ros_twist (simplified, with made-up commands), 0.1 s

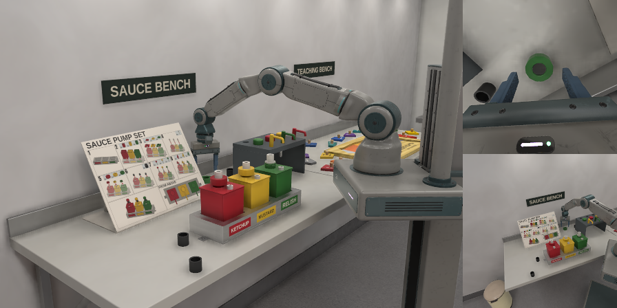R 638 -363 52, 0 0 -100, 94 33 0, 72. Base. Camera 508 1374 564, 1 -97 -25, -100 -1 -1

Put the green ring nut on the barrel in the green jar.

twist: {linear: {x: -0.007, y: -0.003, z: -0.082}, angular: {x: 0.00, y: 0.00, z: 0.00}}
gripper: {position: 0.072}
cmd_vel: {linear: {x: 0.000, y: 0.000}, angular: {z: 0.00}}
